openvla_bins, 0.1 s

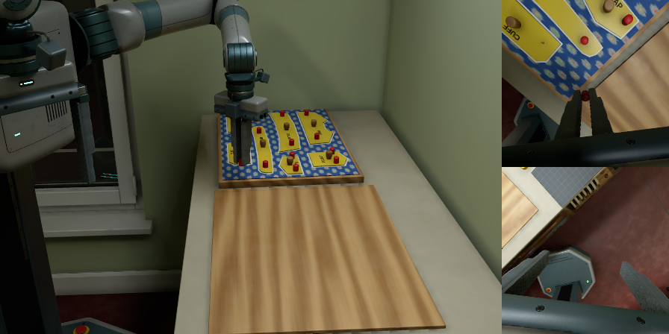R -283 29 767, 2 91 42, -75 29 -60, 128. L -23 -22 1453, 1 91 42, 83 22 -50, 14. Base. Camera 677, -2 -91 -42

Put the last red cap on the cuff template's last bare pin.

128 128 128 128 128 128 255 128 122 143 128 116 122 0 128 128 128
